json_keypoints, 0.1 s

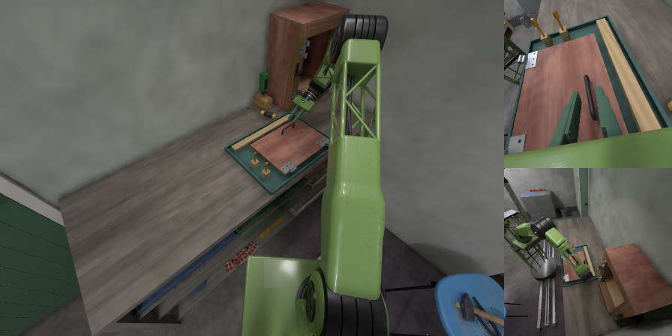R 891 44 102, -53 57 -63, 74 68 0, 25. Base. Camera 15 199 785, 62 4 -78, 6 -100 0
{"arm": {"points": [953.7, -24.0, 177.7, 874.1, 28.8, 101.6, 907.3, 59.2, 101.4]}, "base": [0.0, 0.0, 0.000]}

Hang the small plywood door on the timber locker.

{"arm": {"points": [951.3, -22.3, 173.0, 871.2, 30.4, 97.4, 904.1, 61.1, 97.5]}}
